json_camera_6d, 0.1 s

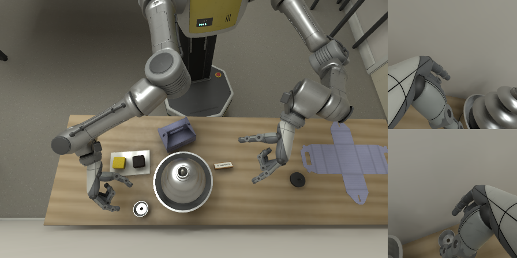R -236 222 682, 72 52 45, -43 85 -29, 43, tips 12 10 134, 16 91 135, 7 47 80, -11 44 71. L 159 88 597, -79 38 48, -27 -92 29, 73, tips 9 10 133, 16 -112 134, 7 -47 80, -11 -44 72. Camera 845, 4 -36 -93
{"right": {"position": [-0.236, 0.222, 0.682], "rotation": [0.536, -0.011, -0.844, -0.435, 0.854, -0.287], "gripper": 0.043, "thumb": [0.012, 0.010, 0.134], "index": [0.016, 0.091, 0.135], "middle": [0.007, 0.047, 0.080], "ring": [-0.011, 0.044, 0.071]}, "left": {"position": [0.159, 0.088, 0.597], "rotation": [-0.549, -0.100, -0.830, -0.268, -0.919, 0.288], "gripper": 0.073, "thumb": [0.009, 0.010, 0.133], "index": [0.016, -0.112, 0.134], "middle": [0.007, -0.047, 0.080], "ring": [-0.011, -0.044, 0.072]}}

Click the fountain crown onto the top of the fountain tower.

{"right": {"position": [-0.249, 0.237, 0.704], "rotation": [0.529, 0.008, -0.849, -0.476, 0.831, -0.289], "gripper": 0.043, "thumb": [0.012, 0.010, 0.134], "index": [0.016, 0.091, 0.135], "middle": [0.007, 0.047, 0.080], "ring": [-0.011, 0.044, 0.071]}, "left": {"position": [0.159, 0.088, 0.597], "rotation": [-0.549, -0.100, -0.830, -0.268, -0.919, 0.288], "gripper": 0.073, "thumb": [0.008, 0.010, 0.133], "index": [0.016, -0.112, 0.134], "middle": [0.007, -0.047, 0.080], "ring": [-0.011, -0.043, 0.071]}}
